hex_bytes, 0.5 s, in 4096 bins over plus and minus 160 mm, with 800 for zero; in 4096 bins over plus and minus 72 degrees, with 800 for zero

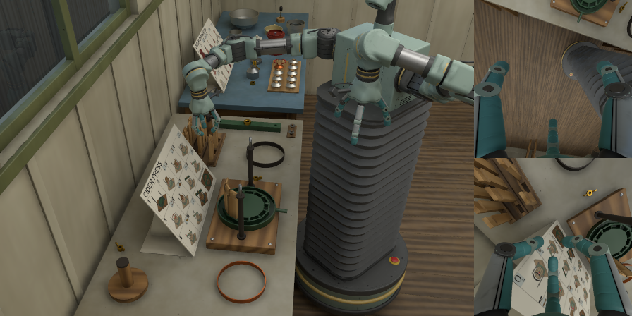R -142 960 1483, 9 99 4, 35 0 -94, 36, tips 0 -26 147, 22 13 147, -22 13 147. L 333 714 1110, 0 100 0, -62 0 79, 142, tips 0 82 147, 71 -41 147, -71 -41 147. Base. Camera 1926, -1 60 80, 100 2 0

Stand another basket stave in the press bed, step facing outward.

87D2478C18297B9545C058008008008008008008008008007FF8057FF800800800000800800800800800800800800800800800800
